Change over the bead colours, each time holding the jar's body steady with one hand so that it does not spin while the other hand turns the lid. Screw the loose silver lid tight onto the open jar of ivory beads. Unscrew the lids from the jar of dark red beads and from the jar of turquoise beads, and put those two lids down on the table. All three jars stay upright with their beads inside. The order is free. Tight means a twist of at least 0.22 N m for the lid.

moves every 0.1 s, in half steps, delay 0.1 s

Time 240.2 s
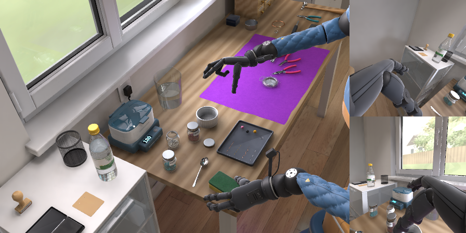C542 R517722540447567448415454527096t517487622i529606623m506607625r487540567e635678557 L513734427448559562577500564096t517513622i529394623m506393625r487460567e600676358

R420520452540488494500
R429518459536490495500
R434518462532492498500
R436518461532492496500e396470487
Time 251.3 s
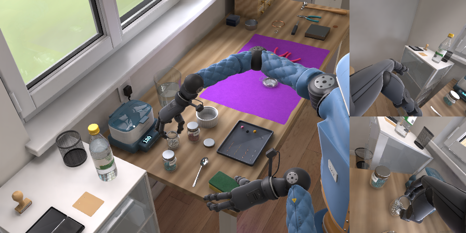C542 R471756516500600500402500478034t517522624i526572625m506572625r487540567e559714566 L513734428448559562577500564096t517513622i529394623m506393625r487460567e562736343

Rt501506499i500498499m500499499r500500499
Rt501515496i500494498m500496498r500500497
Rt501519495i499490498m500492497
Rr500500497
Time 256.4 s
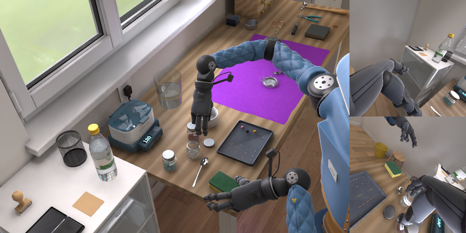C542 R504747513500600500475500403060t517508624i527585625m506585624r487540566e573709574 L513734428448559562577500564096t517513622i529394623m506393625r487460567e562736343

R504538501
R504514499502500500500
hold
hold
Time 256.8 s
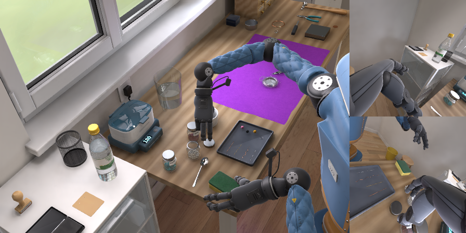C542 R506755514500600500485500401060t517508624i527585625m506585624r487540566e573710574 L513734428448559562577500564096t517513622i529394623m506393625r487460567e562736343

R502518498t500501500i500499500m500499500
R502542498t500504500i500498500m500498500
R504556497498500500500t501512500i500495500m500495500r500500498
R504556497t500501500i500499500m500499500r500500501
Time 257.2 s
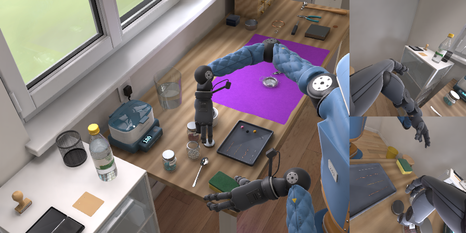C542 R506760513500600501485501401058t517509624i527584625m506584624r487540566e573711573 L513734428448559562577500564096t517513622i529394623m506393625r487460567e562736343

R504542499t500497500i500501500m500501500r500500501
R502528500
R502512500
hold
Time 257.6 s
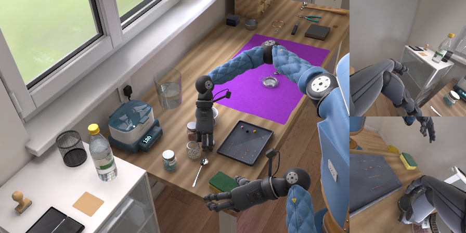C542 R506770513500600499485499401056t517511624i527583625m506583624r487540567e573713573 L513734428448559562577500564096t517513622i529394623m506393625r487460567e562736343

hold
hold
R504502499t500503500i500497500m500497500
R504498499t500508500i499492500m500492500
Rt500512500i499488500m500488500
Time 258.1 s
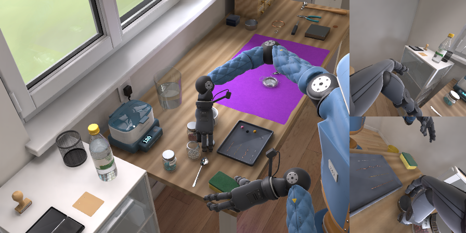C542 R506770513500600500485500401056t517511624i527583625m506583624r487540567e573713573 L513734427448559562577500564096t517513622i529394623m506393625r487460567e562736343

Rt500512500i499488500m500488500
Rt500511500i499489500m500490500
Rt500500499i500499500m500501500
R502500498t501510498i500496498m500498498r500500498
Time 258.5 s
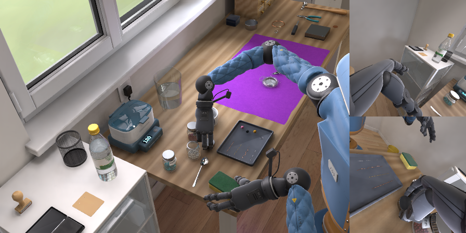C542 R506769513500600500485500401037t517517624i526572625m506571625r487540567e573713573 L513734428448559562577500564096t517513622i529394623m506393625r487460567e562736343

Rt502520495i499491497m500493496r500500497
Rt502527493i499488497m500489496r500500497
Rt502526494r500500497
Rt502526494i499486497m500489497r500500497
Rr500500497
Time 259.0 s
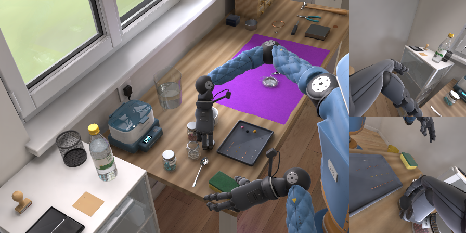C542 R506770513500600500485500401035t516519623i526572624m506571623r487540563e573713573 L513734428448559562577500564096t517513622i529394623m506393625r487460567e562736343

R502494498t503526494r500500497 L500500502t500497501i500502501m500503500
R502478500 L492508522502508502500t500492502i499508501m500508500
R502458500r500501497 L484518546504516501500t500488501i499511501m500512500
R504446499 L476526564505522503500t500490501i499512500m500512500e496516521
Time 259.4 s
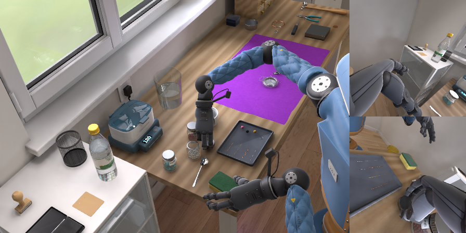C542 R506768513500600500485500401035t516520623i526572625m506571624r487540560e573713573 L512735430449558564578500562096t517510623i529398625m506397625r487460567e562737344

R504444497 L471530573507526503500t500489500i499510500m500512500e495514525
R502444498m500488497r500501499 L470532577509526502500t500486501m500507500r500500499e496516531
R500442498 L468534579507526505500t500499500i500501500m500501500e495516536
R495442493500496500500 L468534579507528505500t500500499i500501500m500501500e493514538
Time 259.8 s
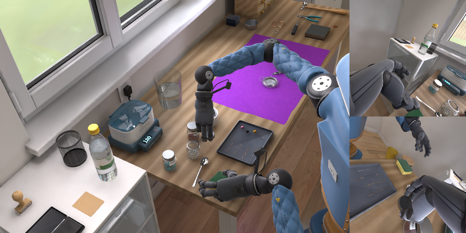C542 R506757513500600500485500401035t516520623i526572625m506571624r487542557e573711574 L506742446461555574588498547067t517494624i527411625m506411625r487460567e561740350

R482446483500490500500 L468534579509528502500t501481498i499511500m500511499r500500499e492512542
R458468459500478500500 L468532579509528502500t500500499i500501500m500502500r500500501e491508549
R438490443500470500500 L468532579507528505500t500504500i500498500r500500501e490504553
R440500442502470500500 L466534580507526505500e487498560
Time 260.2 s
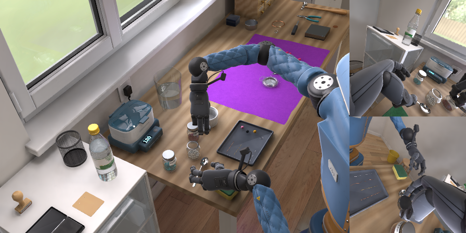C542 R501747509500600499494499400035t516519623i526572625m506571625r487542557e564712569 L499750465477550584596498527050t517484623i527418625m506418624r487460566e559742359

R457502455502476500500 L468532579509526502500e481480561
R479498476 L475526570507522503500e478466557
L480518553505518503500
R504496499500500502500 L489508529502510502500
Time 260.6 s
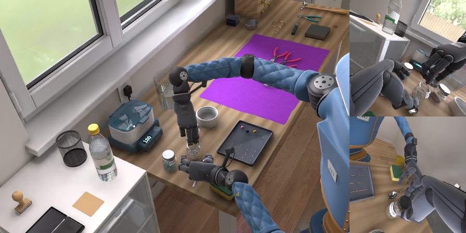C542 R490747500501600500511500401035t516519623i526572625m506571625r487542557e549716558 L492757482493545589600500508064t517494624i527413625m506413625r487460567e556738372

hold
hold
hold
R502498500
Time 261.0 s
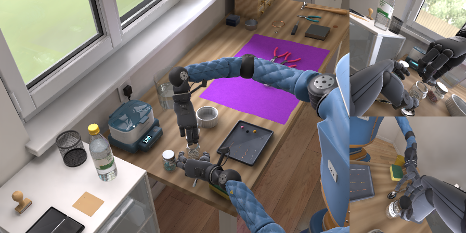C542 R490747500500600500511500401035t516519623i526572625m506571625r487542557e549716558 L491759486497544590600500504064t517494624i527413625m506413625r487460567e555737376

hold
hold
Rt504526494m500488496r500501499 L502496500
hold
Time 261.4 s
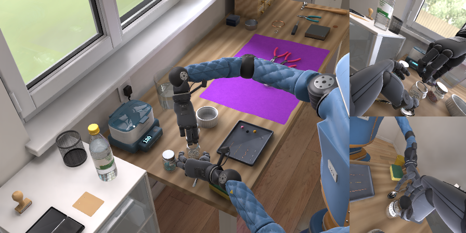C542 R490747500500600500511500401035t516519623i526572625m506571625r487542557e549716558 L491759486497544590600500504064t517494624i527413625m506413625r487460567e555737376

hold
hold
L503510516
L504524532
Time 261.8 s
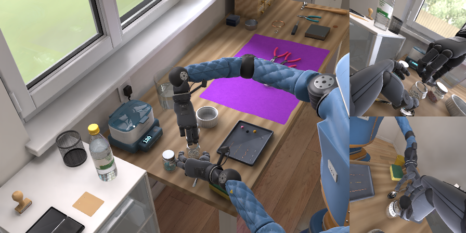C542 R490747500500600500511500401035t517519624i526572625m506570624r486543556e549716558 L491759487497544590600500504064t517494624i527413625m506413625r487460567e555737376

L504524540
L501518538
L501516538
L501514535
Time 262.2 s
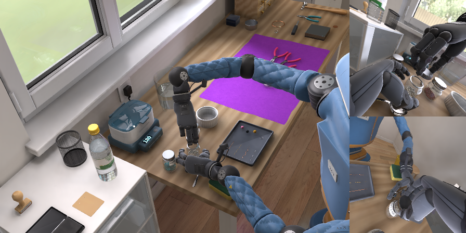C542 R490747500500600500511500401035t517519624i526572625m506570624r486543556e549716558 L491765497497544590600500503064t517494624i527413625m506413625r487460567e557740388

L502508520
hold
hold
hold
hold
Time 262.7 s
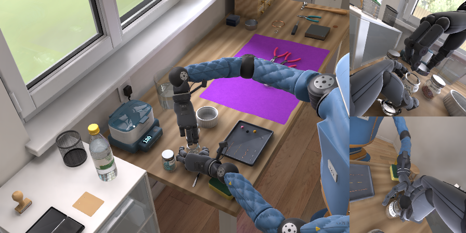C542 R490747500500600500511500401035t517519624i526572625m506570624r486543556e549716558 L491767500497544590600500504064t517494624i527413625m506413625r487460567e558741392

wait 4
Lt500495500i500504500m500505500
hold
Lt500495500i500504500m500505500
Lt500496500i500505500m500505500
Lt500496500m500505500
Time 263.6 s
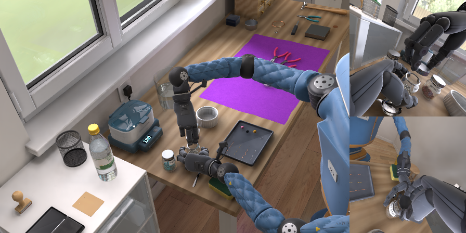C542 R490747500500600500511500401035t517519624i526572625m506570624r486543556e549716558 L491767500497544590600500504055t517489624i527417625m506418625r487460567e558741392

Lt500496500i500505500m500505500
Lt500496500i500505500m500505500
Lt500501500i499505500m500500499
L504496497i499505500m500499500
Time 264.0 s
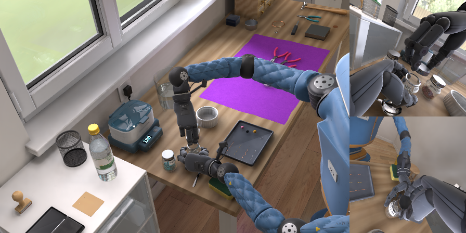C542 R490747500500600500511500401035t517519624i526572625m506570624r486543556e549716558 L491767500497544590600500504047t517486624i526423625m506423625r487460567e558741392

Lt500489499i500505499m500506499r500500499
Lt502465492i499515497m500517496r500500497
Lt505447479i498524493m500525491
Lt507444475i498527491m500527489r500500497
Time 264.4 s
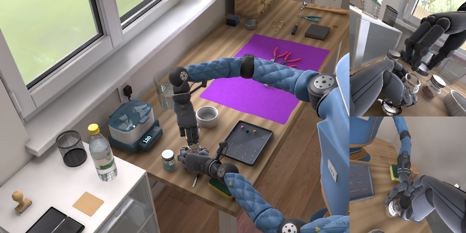C542 R490747500500600500511500401035t517519624i526572625m506570624r486543556e549716558 L491767500497544590600500504043t517484624i526426625m506424624r487460565e558741391

Rt502526493 Lt507444473i498530490m500530488r500500497
Lr500500497
Lt508445473r500500497
Lr500500497
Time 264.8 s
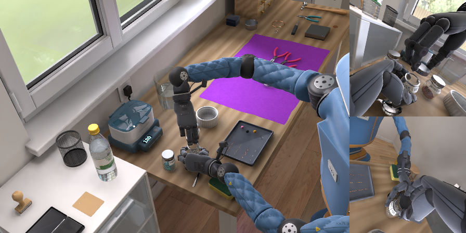C542 R490747500500600500511500401035t517519624i526572625m506571624r486543556e549716558 L491766500497544590600500504042t516483624i526426625m506424624r487460561e558740391

hold
R504504497 Lr500499498
R505516493
R507522493
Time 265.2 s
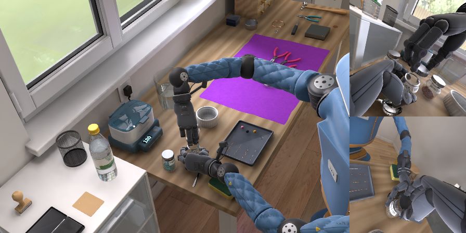C542 R490749500500600500511500401035t517520624i526572625m506571624r486543556e549716558 L491766500497544590600500504042t516483624i526426625m506424624r487459558e558740391

R505518495 Lr500499499
R504514499
R502512500
R502510500
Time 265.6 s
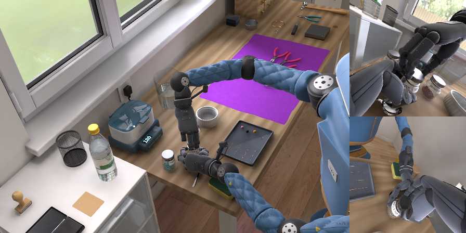C542 R491753499500600500511500401035t516520624i526572625m506571624r486543556e550718558 L491767500497544590600500504042t516483624i526426625m506424624r487458557e558740392

hold
hold
hold
hold
